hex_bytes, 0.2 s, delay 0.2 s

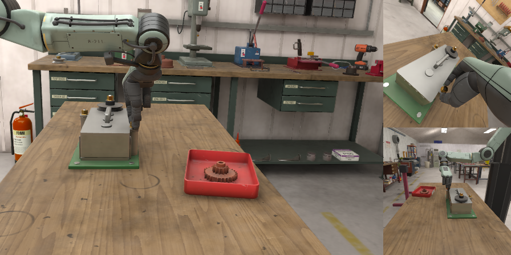R -138 260 991, 1 100 0, -32 0 95, 13, tips 19 34 149, 20 79 150, 8 52 90, -14 49 79. Base. Camera 364, 1 26 96, 100 -6 0

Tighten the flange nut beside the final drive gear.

8008008008067F2421E42800800800800800800800800800800800800800800800
